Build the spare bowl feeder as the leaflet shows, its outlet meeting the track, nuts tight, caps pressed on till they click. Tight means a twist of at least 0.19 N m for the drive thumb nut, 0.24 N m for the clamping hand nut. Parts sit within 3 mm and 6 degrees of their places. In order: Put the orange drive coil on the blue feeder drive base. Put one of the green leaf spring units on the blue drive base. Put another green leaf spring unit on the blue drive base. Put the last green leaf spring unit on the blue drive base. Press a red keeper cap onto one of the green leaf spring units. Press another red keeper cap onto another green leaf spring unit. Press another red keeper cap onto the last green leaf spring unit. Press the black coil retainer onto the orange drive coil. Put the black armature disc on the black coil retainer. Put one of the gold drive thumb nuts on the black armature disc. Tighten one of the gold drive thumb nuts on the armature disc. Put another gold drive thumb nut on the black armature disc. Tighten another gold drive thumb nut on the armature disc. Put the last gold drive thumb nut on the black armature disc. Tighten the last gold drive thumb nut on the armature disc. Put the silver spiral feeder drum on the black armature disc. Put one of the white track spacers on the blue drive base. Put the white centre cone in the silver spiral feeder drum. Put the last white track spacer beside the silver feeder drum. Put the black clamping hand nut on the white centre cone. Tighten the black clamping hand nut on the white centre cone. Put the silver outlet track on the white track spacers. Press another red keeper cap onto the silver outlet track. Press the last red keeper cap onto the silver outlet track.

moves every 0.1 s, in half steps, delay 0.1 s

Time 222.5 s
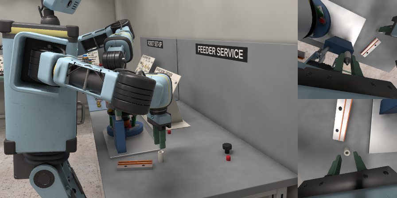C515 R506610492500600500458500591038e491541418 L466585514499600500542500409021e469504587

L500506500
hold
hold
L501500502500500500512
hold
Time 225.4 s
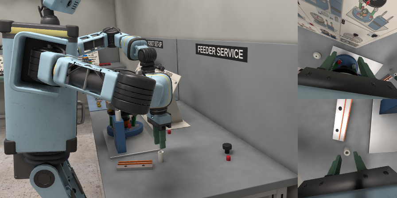C515 R506609492500600500458500591038e491541418 L494589587500600500542500409066e448511640

L407518568
L405520560
L410528552e418514550
L414540548e422520541
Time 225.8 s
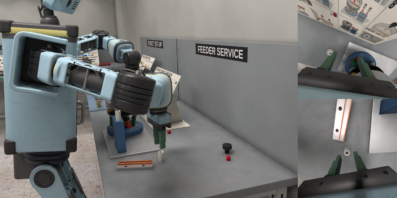C515 R506610492500600500458500591038e491541418 L474593601500600500542500409066e429514655

L424552540e430528535
L432562534500502500500
L444566527e447546519
L456562523e457546514
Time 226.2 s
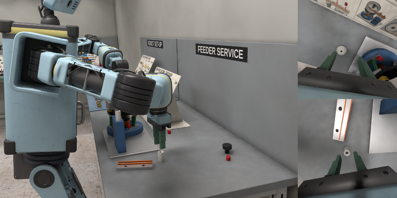C515 R506610492500600500458500591038e491541418 L458605609500600500541500409066e413519663

L470554516
L483542507
L495524503
L498514501
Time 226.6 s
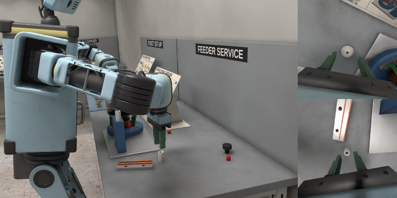C515 R506609492500600500458500591038e491541418 L452615612500600500541500409066e407527665

L500506500
hold
hold
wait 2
L500506500
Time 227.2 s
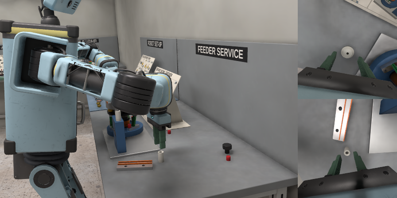C515 R506610492500600500458500591038e491541418 L452617612500600500541500409066e408527664

L500514500
L499524498
L501534497e505526497
L501536497
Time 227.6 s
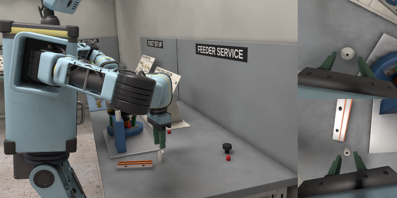C515 R506610492500600500458500591038e491541418 L452620612500600500541500409066e409529664

L500532500
L500520500
L500510500
L500504500
